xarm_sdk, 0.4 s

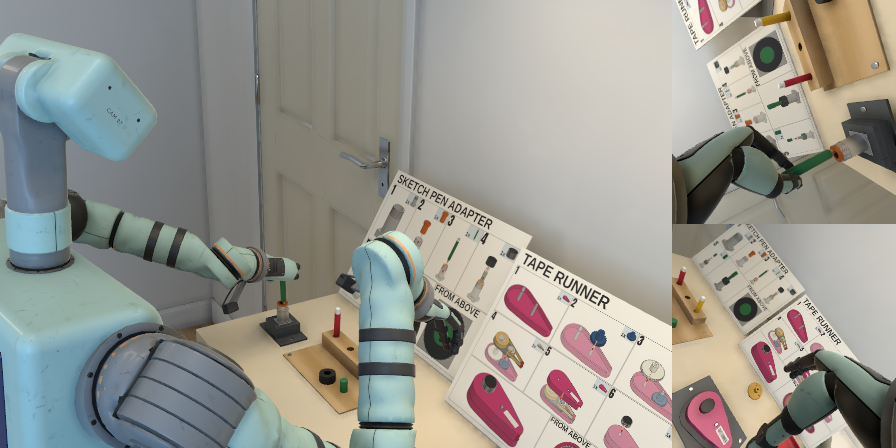R 499 -132 225, 0 0 -100, 100 0 0, 81, tips 13 -10 103, 18 89 104, 3 90 105. L 624 360 133, 54 68 -50, -80 60 -3, 2, tips 14 -29 105, 14 -48 106, 5 -38 54. Camera -273 -811 851, 61 69 -38, 75 -66 0
right.set_servo_cartesian([498.8, -132.3, 225.0, -179.9, 0.1, 90.0])
right.set_gripper_position(850)
right.move_thumb(12.6, -10.3, 103.3)
right.move_index(17.8, 89.0, 104.3)
right.move_middle(3.4, 89.6, 105.3)
left.set_servo_cartesian([624.2, 360.3, 133.2, -176.4, 60.1, -124.0])
left.set_gripper_position(18)
left.move_thumb(13.8, -28.7, 105.2)
left.move_index(13.9, -48.4, 106.3)
left.move_middle(5.4, -37.8, 54.4)

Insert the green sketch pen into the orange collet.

right.set_servo_cartesian([499.1, -132.2, 224.9, -179.8, 0.1, 90.0])
left.set_servo_cartesian([624.5, 362.6, 127.8, -179.3, 60.6, -126.5])
left.set_gripper_position(0)
left.move_thumb(15.1, -37.8, 102.8)
left.move_index(14.4, -39.3, 103.2)
left.move_middle(5.4, -37.8, 54.2)
